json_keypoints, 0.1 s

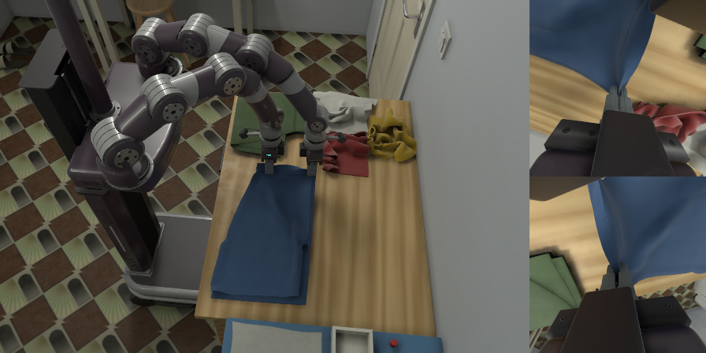R 412 44 883, 0 -16 -99, 0 -99 16, 10. L 553 46 885, 0 -15 -99, -11 98 -15, 5. Base. Camera 496 -846 2140, -6 56 -83, 99 10 -1
{"right": {"points": [412.6, 63.4, 1001.0, 412.1, 58.5, 880.2, 412.2, 29.2, 885.0]}, "left": {"points": [552.8, 64.1, 1003.8, 551.4, 58.6, 883.2, 554.2, 33.6, 887.0]}, "base": [0.0, 0.0, 0.000]}

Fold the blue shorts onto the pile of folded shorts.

{"right": {"points": [412.6, 63.7, 1014.2, 412.1, 56.7, 893.7, 412.2, 31.7, 897.8]}, "left": {"points": [552.7, 64.4, 1016.7, 551.6, 58.1, 896.3, 554.2, 34.7, 899.9]}, "base": [0.0, -0.1, 0.000]}
